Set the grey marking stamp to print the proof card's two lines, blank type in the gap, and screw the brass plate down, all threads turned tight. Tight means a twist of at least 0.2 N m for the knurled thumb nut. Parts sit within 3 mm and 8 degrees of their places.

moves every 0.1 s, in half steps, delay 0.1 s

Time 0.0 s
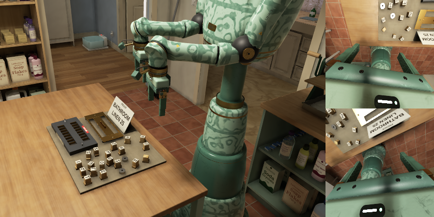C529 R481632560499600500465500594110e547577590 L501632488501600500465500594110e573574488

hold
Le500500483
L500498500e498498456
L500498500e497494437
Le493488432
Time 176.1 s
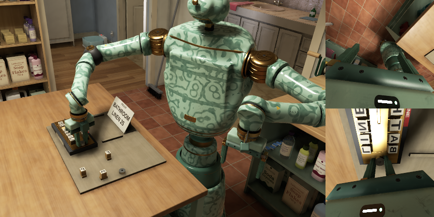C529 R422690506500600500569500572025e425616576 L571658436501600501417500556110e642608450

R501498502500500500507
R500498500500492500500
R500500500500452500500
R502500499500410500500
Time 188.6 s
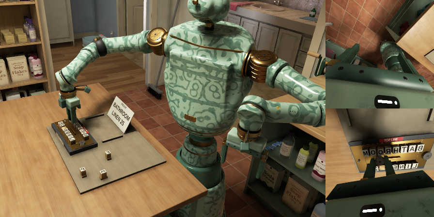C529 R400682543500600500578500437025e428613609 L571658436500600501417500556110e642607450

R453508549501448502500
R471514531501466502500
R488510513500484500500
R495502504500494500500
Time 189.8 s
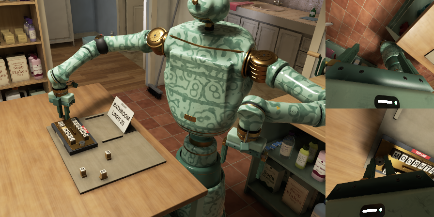C529 R390687552500600500595500468025e429613610 L571658436501600501417500556110e642607450

R500510500
R500510500
R500506500
R501502502
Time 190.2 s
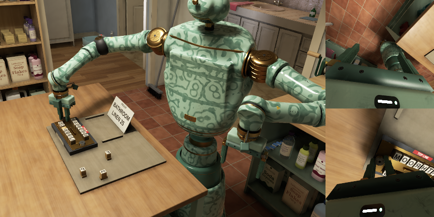C529 R390689552500600500595500468025e429614610 L571658436501600501417500556110e642607450

hold
hold
R501502502500548500500
R500500500500598500500
R500500500500618500500
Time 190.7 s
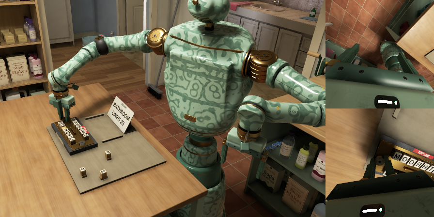C529 R390689552500600500584500446025e429614610 L571658436501600501417500556110e642607450

R500500500501620502500
R501500502501618502500
R501500502500620500500
R501500502502620499500
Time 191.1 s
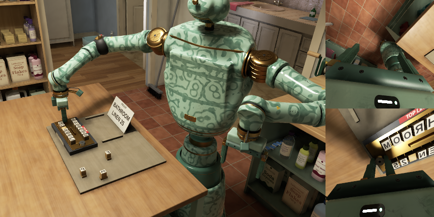C529 R390689552500600500512500401025e429614610 L571658436501600501417500556110e642607450

R501500502502620499500
R501500502502620499500
R501500502502620499500
R501500502502620499500
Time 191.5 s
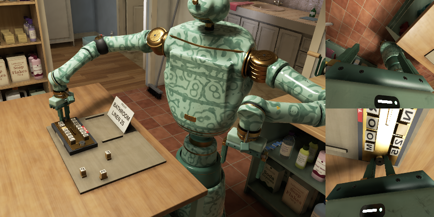C529 R390689552500600500430500428025e429614610 L571658436501600501417500556110e642607450

R501500502502620499500
R501500502502620499500
R501500502502618499500
R503500501500618500500e497492497
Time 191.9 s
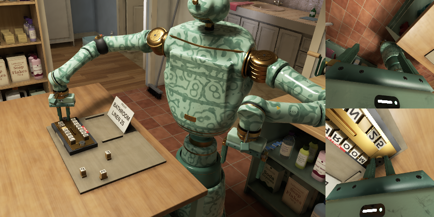C529 R390689552500600500400500508025e429613610 L571658436501600501417500556110e642607450

R503500501500620500500
R503500501500620500500
R503500501500620500500
R503500501500620500500
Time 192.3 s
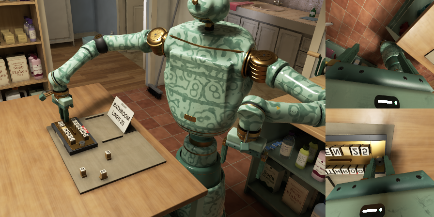C529 R390690552500600500443500582025e428612609 L571658436501600501417500556110e642607450

R503500501500620500500
R502500499500620500500
R502500499500618500500
R502500499500618500500
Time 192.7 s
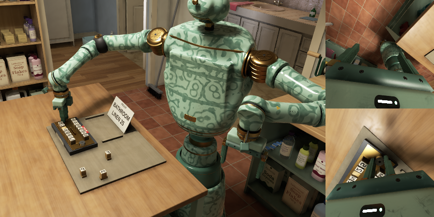C529 R390690552500600500528500596025e428612609 L571658436501600501417500556110e642607450

R502500499500620500500
R502500499500622500500
R500500500500614500500
R500500500500570500500
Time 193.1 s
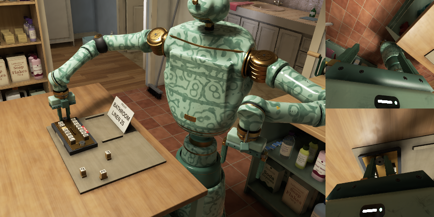C529 R390690552500600500592500539025e428612609 L571658436501600501417500556110e642607450

R500500500500526500500
hold
hold
R502500499500500500510
